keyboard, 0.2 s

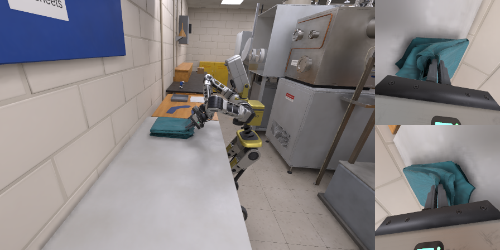R 42 566 1422, -73 68 2, 68 73 -6, 5. L 19 566 1223, -77 63 12, -63 -78 5, 5. Base. Camera 1501, 2 41 91, 100 -4 0

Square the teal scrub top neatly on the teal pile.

R> d2 r1 s1 x5 L> d2 r1 z2
